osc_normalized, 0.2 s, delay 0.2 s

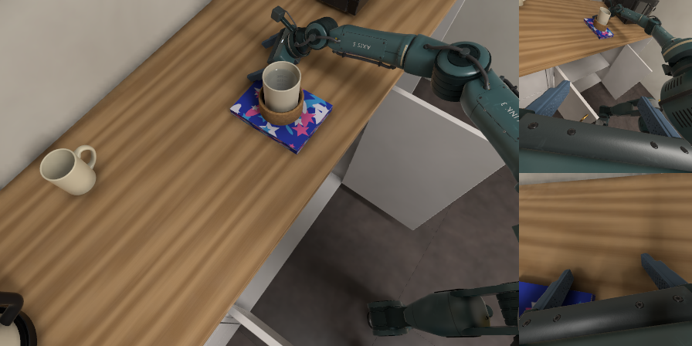R 434 -823 923, 67 -36 -65, -45 -89 2, 110. L 439 92 1197, -19 -84 -51, -97 9 21, 110. Camera 485 -162 1625, -1 -42 -91, -99 13 -5

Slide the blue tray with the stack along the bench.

[-0.061, 0.148, 0.001, 0.000, 0.000, 0.000, -1.00, 0.000, 0.000, 0.000, 0.000, 0.000, 0.000, -1.00]
